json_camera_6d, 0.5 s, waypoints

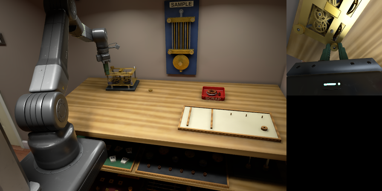R -223 -145 1300, 8 88 47, 40 41 -82, 22. Base. Camera 592, -8 -88 -47
{"arm": {"position": [-0.223, -0.145, 1.300], "rotation": [0.914, -0.253, 0.317, 0.398, 0.409, -0.821], "gripper": 0.022}, "base": [0.000, 0.000, 0.000]}

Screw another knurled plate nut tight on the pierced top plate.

{"arm": {"position": [-0.223, -0.144, 1.300], "rotation": [0.705, 0.286, -0.649, -0.705, 0.387, -0.595], "gripper": 0.000}, "base": [0.000, 0.000, 0.000]}
